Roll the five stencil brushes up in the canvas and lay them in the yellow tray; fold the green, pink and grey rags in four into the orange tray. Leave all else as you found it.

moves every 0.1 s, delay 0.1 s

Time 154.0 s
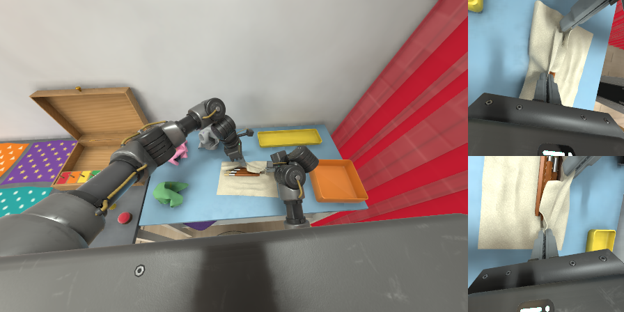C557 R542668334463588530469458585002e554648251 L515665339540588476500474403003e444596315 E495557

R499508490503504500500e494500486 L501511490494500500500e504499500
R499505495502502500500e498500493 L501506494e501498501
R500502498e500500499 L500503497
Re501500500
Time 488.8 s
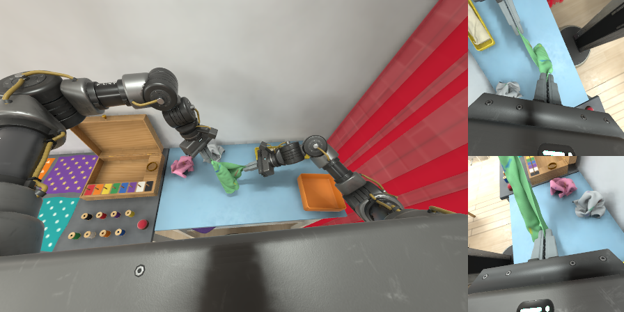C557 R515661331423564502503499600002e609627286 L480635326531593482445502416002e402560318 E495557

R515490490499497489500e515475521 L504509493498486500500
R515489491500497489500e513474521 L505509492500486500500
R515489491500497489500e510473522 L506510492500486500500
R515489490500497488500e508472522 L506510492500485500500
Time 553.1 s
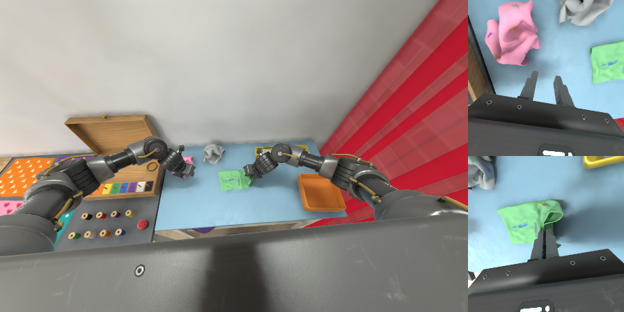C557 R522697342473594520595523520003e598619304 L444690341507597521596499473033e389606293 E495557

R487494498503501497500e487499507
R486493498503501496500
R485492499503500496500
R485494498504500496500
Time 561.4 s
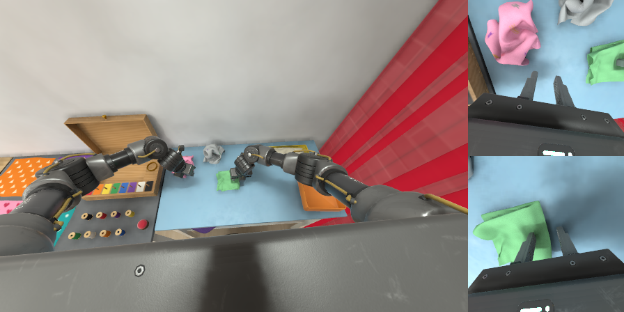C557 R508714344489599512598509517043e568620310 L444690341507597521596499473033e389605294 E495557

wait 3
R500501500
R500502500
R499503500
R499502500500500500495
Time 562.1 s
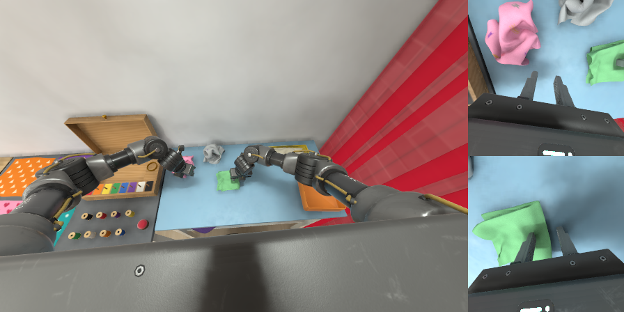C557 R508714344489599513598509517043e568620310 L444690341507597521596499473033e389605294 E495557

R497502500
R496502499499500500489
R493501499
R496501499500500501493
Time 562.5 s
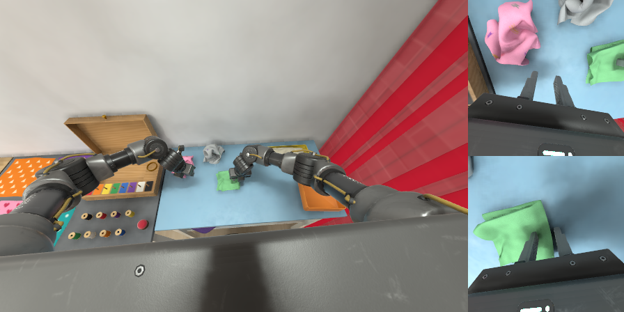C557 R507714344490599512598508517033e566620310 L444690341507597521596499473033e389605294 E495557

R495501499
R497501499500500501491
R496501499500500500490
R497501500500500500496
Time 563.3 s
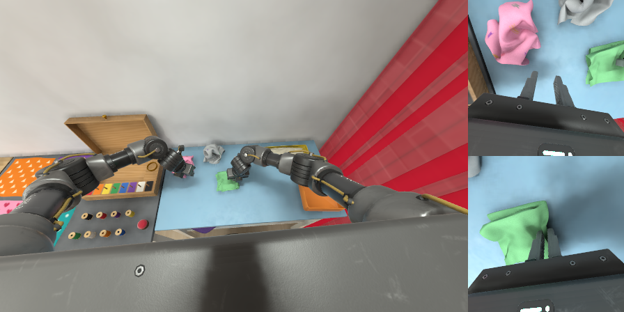C557 R504714343489599512598509517008e564620310 L444690341507597521596499473033e389605294 E495557

hold
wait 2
R500501499
R499499500
R498495500501500500500
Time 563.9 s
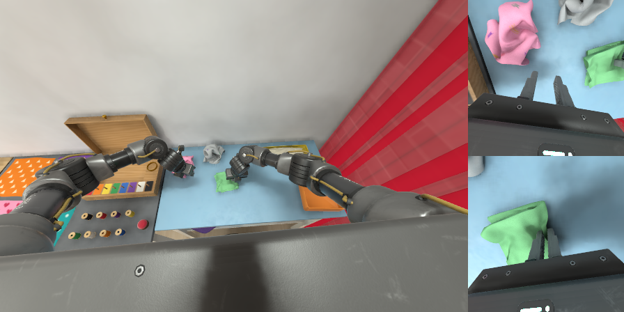C557 R503714343489599512598509517008e563620310 L444690341507597521596499473033e389605294 E495557

R496490500502500500500
R496486500503500501500
R496483500503500501500
R496482500503500501500
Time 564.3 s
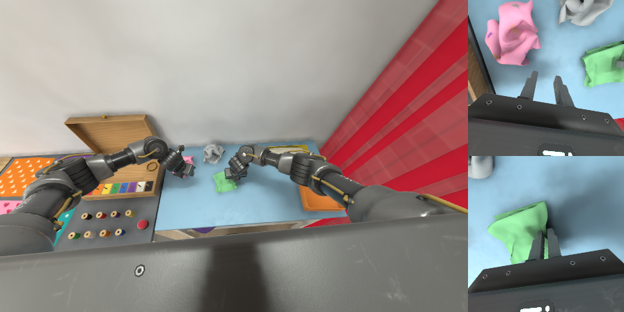C557 R502710343488598515598509517008e565620310 L444690341507597521596499473033e389605294 E495557

R495481500503500501500
R497481501503500501500
R499481501503500501500
R501481501503501502500
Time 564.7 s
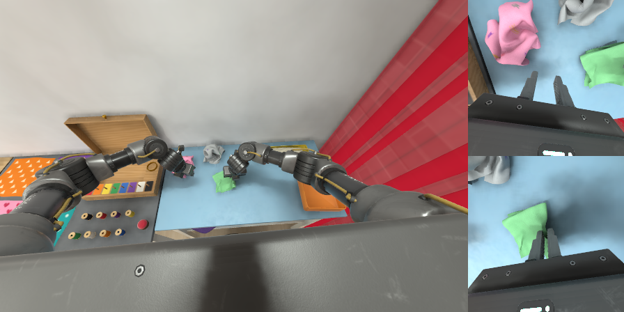C557 R500702343487597519598510518008e568619311 L444690341507597521596499473033e389605294 E495557

R502481501503501502500e511495504
R503481502503501502500
R503482502503501501500
R503484501503502501500
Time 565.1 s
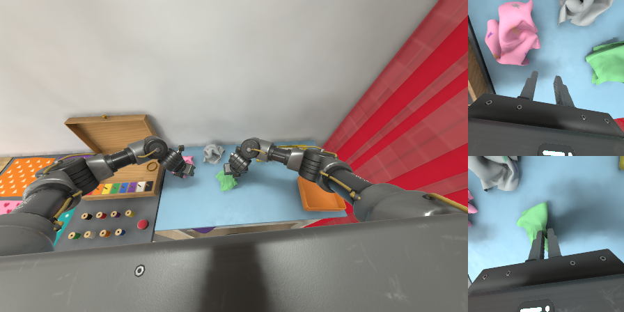C557 R500694344484596524598512517008e572618312 L444690341507597521596499473033e389605294 E495557

R502487501
R501492500501501501500
R500496500
hold
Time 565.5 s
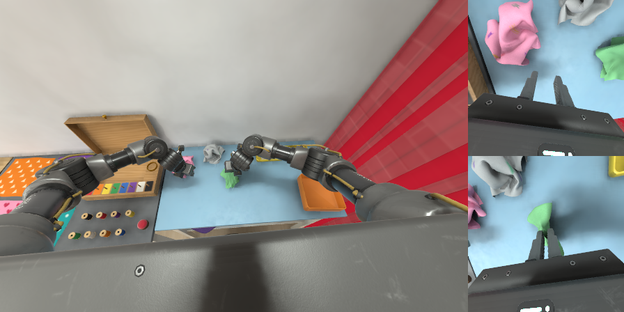C557 R501689344483595527598513515008e575617313 L444690341507597521596499473033e389605294 E495557

hold
hold
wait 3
R501499500
R503497500501500500500
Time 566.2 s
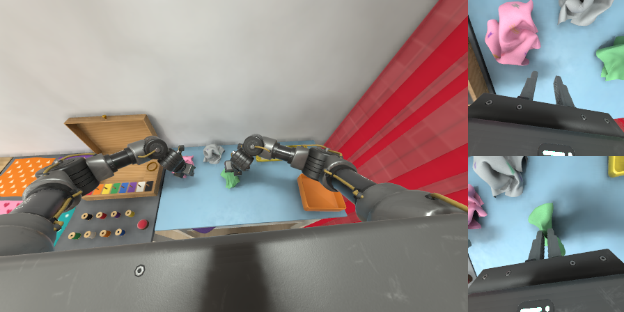C557 R501688344483595527598513515008e575617313 L444690341507597521596499473033e389605294 E495557

R506492501503502501500
R510488501504504501500
R515484502505505502500
R519481503506506502500
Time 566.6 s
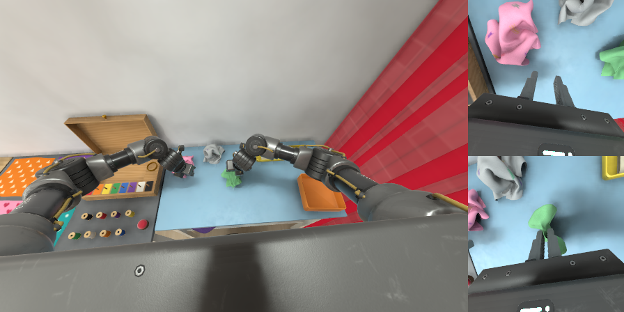C557 R504685344483594531598513513008e578617312 L444690341507597521596499473033e389605294 E495557

R524483503506508502500
R526486504506509503500e525497496
R528491504505509503500
R530495505504510503500
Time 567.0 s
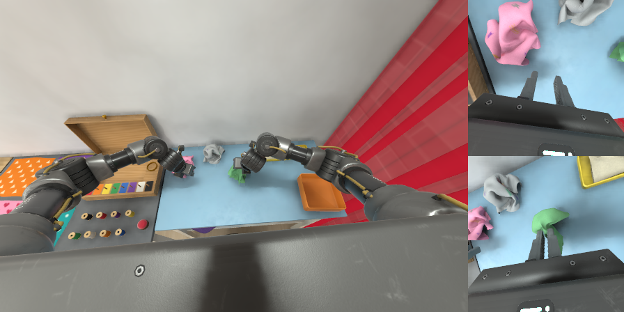C557 R513678346484590540599516503008e588616311 L444690341507597521596499473033e389605294 E495557

R532498505503511503500
R532499505502511502500
R532499505502511502500
R532499505503511503500e529495488
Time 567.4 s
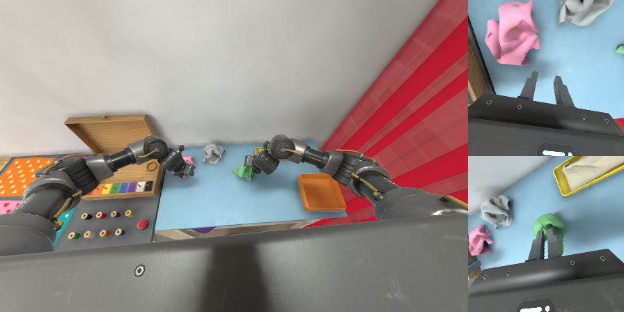C557 R526677348487587547597520489008e599616306 L444690341507597521596499473033e389605294 E495557

R532499505503511503500
R530499504503510503500
R525499503502508502500
R520499503502506501500
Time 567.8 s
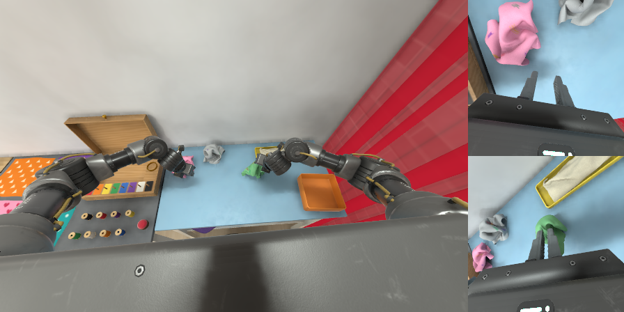C557 R540677350491585552594525475008e611615301 L444690341507597521596499473033e389605294 E495557

R511499502502504501500
R506500500
hold
hold
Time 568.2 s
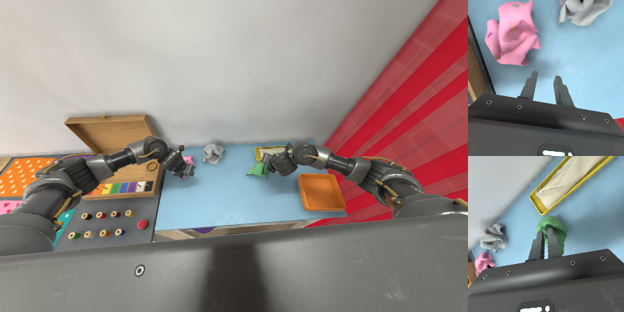C557 R545676351493584554591527470008e615614298 L444690341507597521596499473033e389605294 E495557

hold
hold
hold
Re497512489
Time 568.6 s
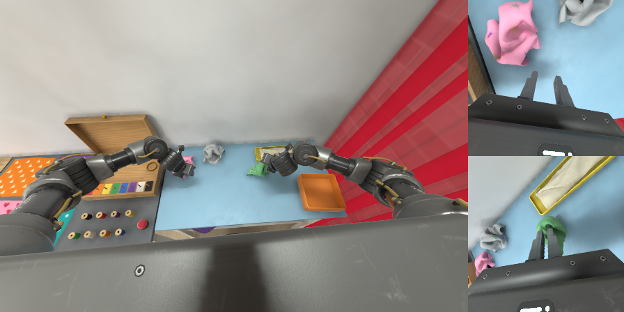C557 R546676351493584554591527470008e616614298 L444690341507597521596499473033e389605294 E495557

Re493524478
Re491528473
R500500500e489526473
Re487526472
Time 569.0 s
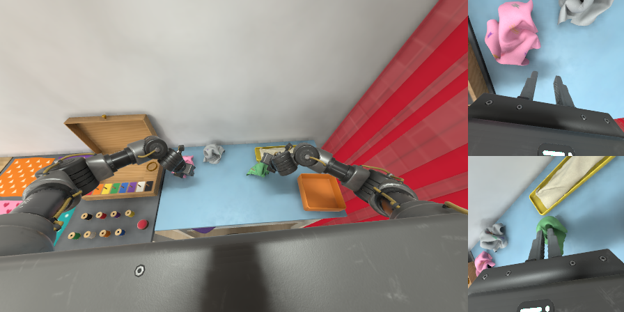C557 R546676351493584554591527470008e613621291 L444690341507597521596499473033e389605294 E495557

Re485525472
R500499500e483524472
Re482521473
Re481519474
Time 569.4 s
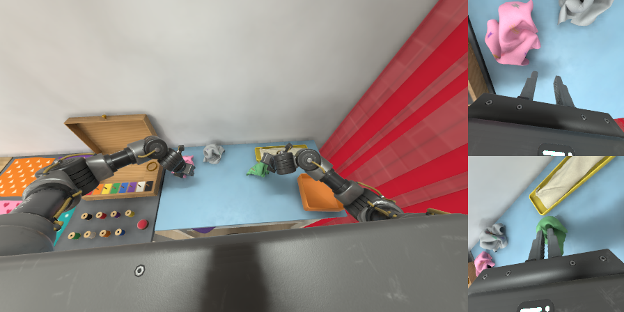C557 R546676351493584554591527470008e607632279 L444690341507597521596499473033e389605294 E495557

R500499500500501500500e481517475
Re487511484
hold
R500499500
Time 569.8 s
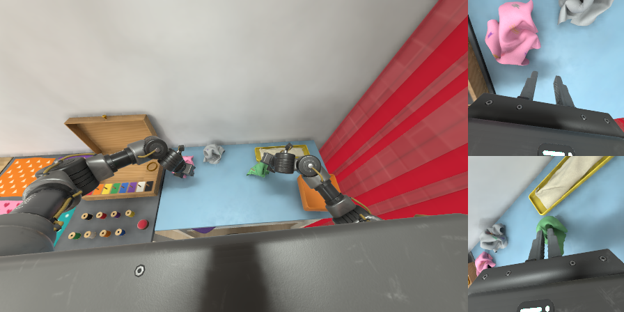C557 R546677351493584553591527469008e599640269 L444690341507597521596499473033e389605294 E495557

hold
hold
hold
hold
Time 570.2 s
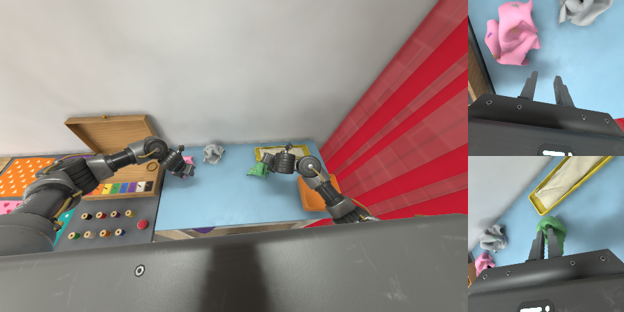C557 R546676351493584554591527469008e599639269 L444690341507597521596499473033e389605294 E495557

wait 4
L501499499500501500500
R499499499501499500500 L502498499501501499500
R498497499501498500500 L503498498503502499500
R498495499502497500500 L504498497505503498500
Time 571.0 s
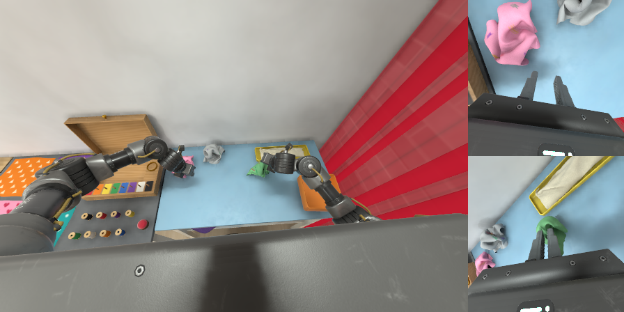C557 R545676351493584554591527469008e600639269 L444690340508597522596499472033e389605294 E495557

R497493499503496499500 L506496496506504497500
R496490499503495499500 L508494495508504496500
R494489498504494499500 L510494494509505496500
R493488497505493499500 L511495493510505496500
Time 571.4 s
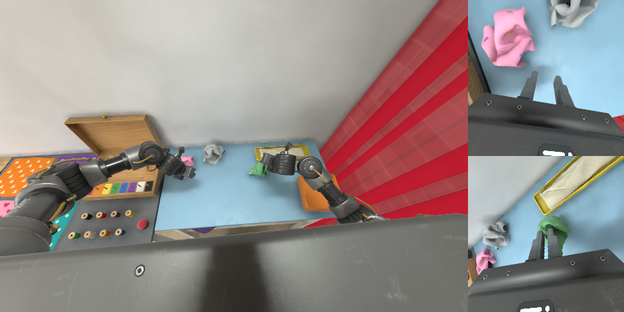C557 R544673351491582557593527475008e602638270 L447688339512595530594498467033e385606289 E495557

R493486497505492499500 L510494493510506496503
R493486497505492500500 L511493493510506495500
R493485498505492500500 L511493493510506495500
R492485498505491499500 L511493493510506495500
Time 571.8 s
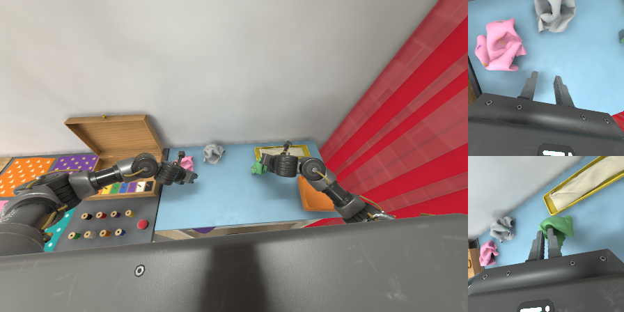C557 R541668349485578561595528488008e607635271 L451686336521589541591498459033e379608282 E495557

R491485498506491499500 L512493492511506495500
R491486497505491499500 L511493493511506495500
R492486496505492499500e509494504 L511493493510506495500
R491485496504491500500e507494505 L512493493510506494500
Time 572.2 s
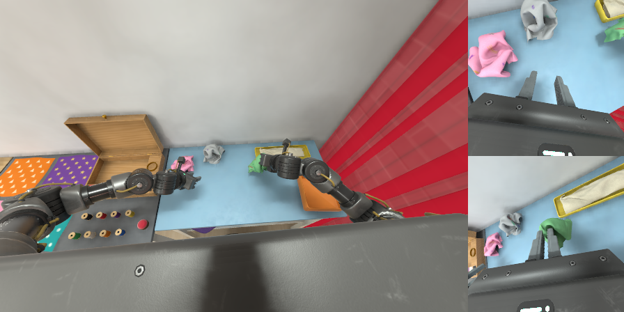C557 R538662348479573565596526502008e611633272 L456683333530580552587499451036e375611274 E495557

R491486497504491501500e505493505 L513494493510506494500
R490486497503491501500e504494508 L513495494509506494500
R489487496502491501500e503494511 L514496494509506493500
R489487496502490501500 L516496494509506493500
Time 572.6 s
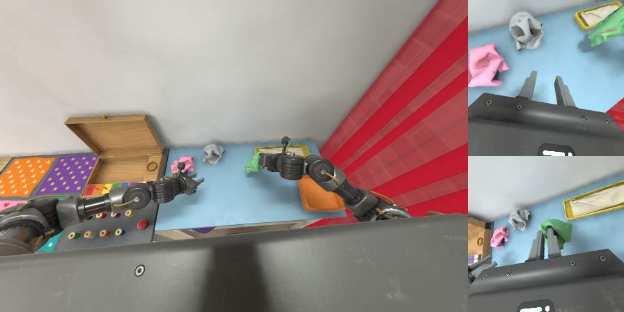C557 R534656347470569565595526516008e614630275 L461680330541570559582499443036e373614267 E495557

R489487496501490501500 L516497494509506493500
R489488495501490501500 L516497494509507492500
R489487495501490501500 L516497494508507492500
R488488495501490501500 L516497494508506493500
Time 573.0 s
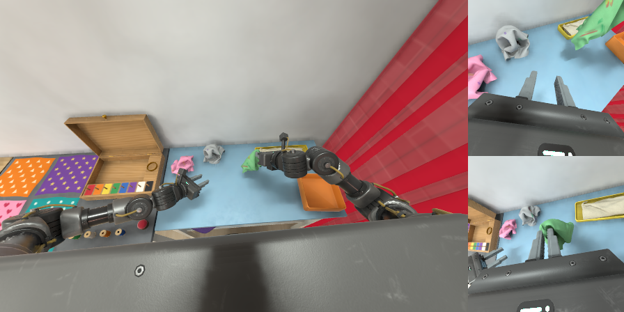C557 R529650345460567562592527530008e615627280 L468679328554557562576499435036e374618262 E495557

R489488495501490501500 L516496495508506493500
R490489496501491501500 L516497494507506493500
R491489496500492501500 L515497495507506493500e506506500
R492491497500494501500 L514498494507506494500
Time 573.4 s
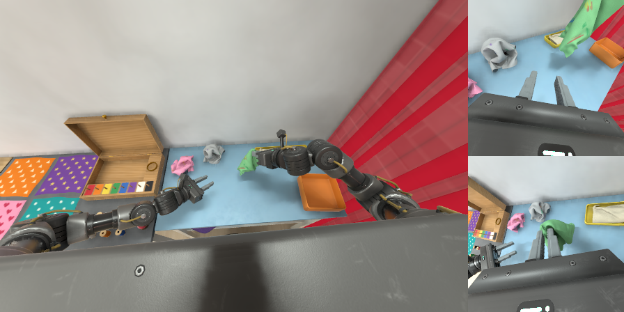C557 R524645343451566557586527543008e616624285 L475677326565544563570499429036e377621259 E495557

R494493497500495501500 L511498496506505495500
R495496497500496501500 L508498496504504496500
R497497498500497501500 L505498497503502497500
R499498500 L503499499
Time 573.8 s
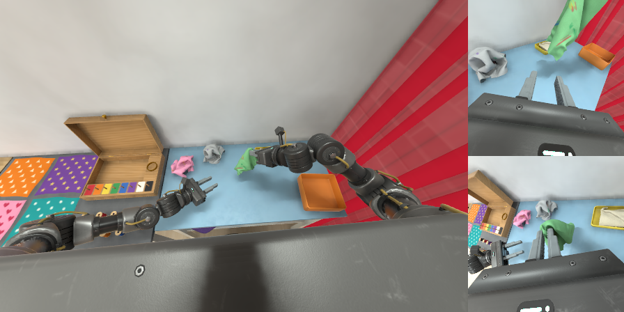C557 R522642341446565553582529549008e616621288 L479676324572533561564500424036e379623259 E495557

R500498500 L502500500
hold
L500500500500501500500
hold
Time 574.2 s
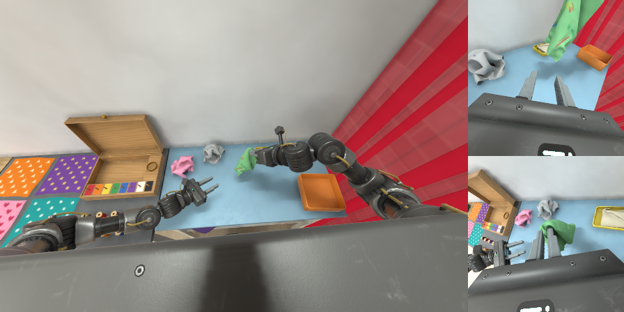C557 R521641341444565552581529551008e616621289 L480676324573532561564500423036e379624259 E495557

hold
R500500500
hold
hold
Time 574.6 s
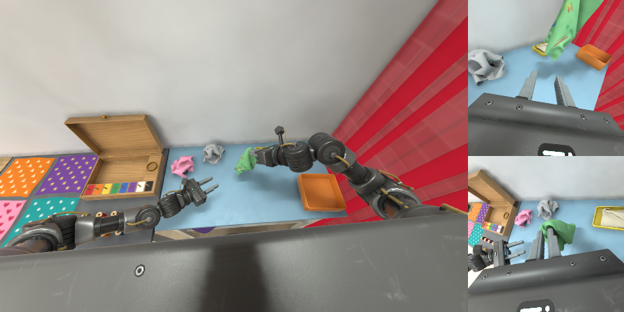C557 R521641341444565552581529551008e616621289 L480676324573531560563500423036e379623259 E495557

hold
hold
hold
hold
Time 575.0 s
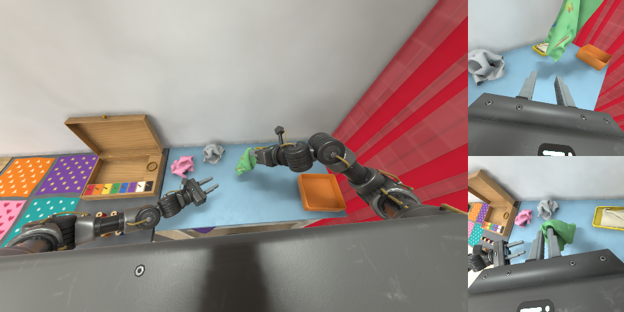C557 R521641341444565552581529550008e616621289 L480676324573531560563500423036e379623259 E495557

hold
hold
hold
hold
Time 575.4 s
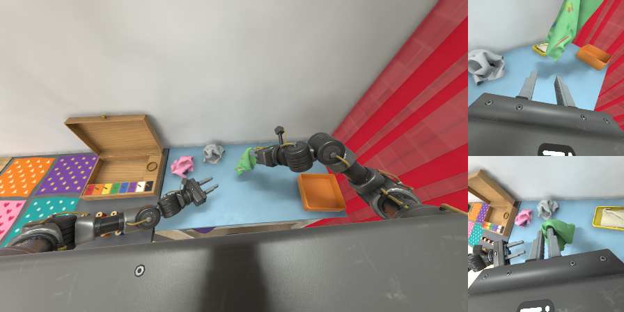C557 R521641341444565552581529550008e616621289 L480676324573531560563500423036e379623259 E495557

hold
hold
hold
hold
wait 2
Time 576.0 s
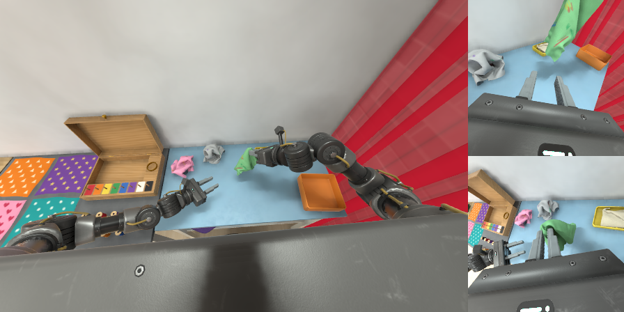C557 R521641341444565552581529550008e616621289 L480676324573531560563500423036e379623259 E495557

R499501499 L500500500500499500500
R497504497 L500501500499499501500
R495508495499499500500 L500502499498498502500
R493511493497499499500 L499503499497497503500
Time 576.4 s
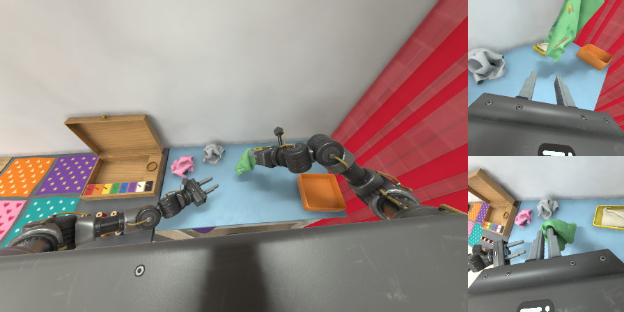C557 R520642341444565552581529551008e616622288 L480676324572533561564500423036e379624259 E495557

R491514491496499499500 L499504498495497504500
R490516489496499500500 L499505499494496505500
R490518488496500500500 L498506499494495506500
R490518489496500500500 L499505498493495507500
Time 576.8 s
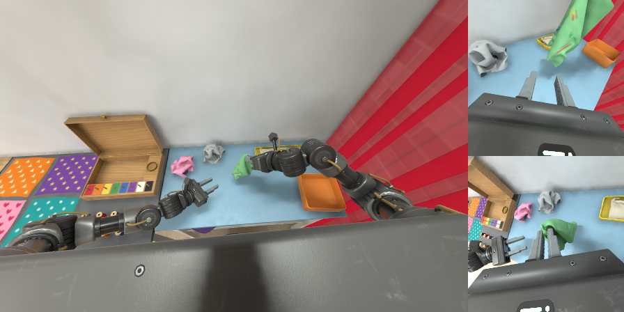C557 R517649337444568547581531550008e613625287 L480679323567542562568499427036e380624259 E495557

R491518489496499500500 L499506498492495507500
R493519491496499500500 L499506498492494507500
R496520493496500500500 L498507498493494507500
R501520496496501501500 L498506498493495507500
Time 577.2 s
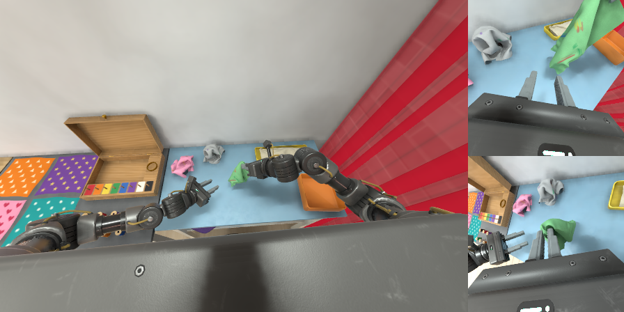C557 R513657333444571543580534549008e609629283 L479681322557555562574498433036e381624260 E495557

R505521497496501501500 L498506498492495507500
R507521499496500500500 L499506498492494507500
R509521501496500500500 L500506498493494506500
R511520502497501501500 L500506499493494504500
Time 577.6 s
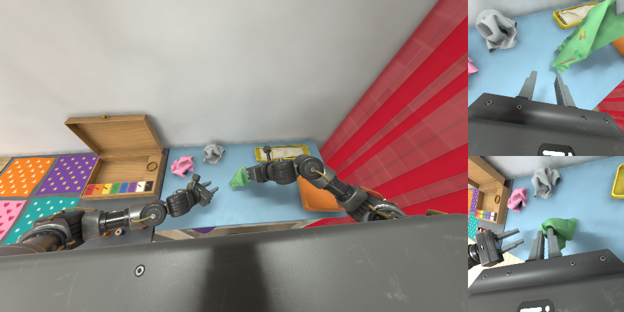C557 R515666332444573539580537546008e610631278 L479684321546566559580499439036e383625263 E495557

R513520502497501501500 L500506500492493503500e508500511
R514518502497501500500 L502506501492493502500
R515517503498501500500 L503506501492493501500
R515517504498501500500 L502506501492492501500
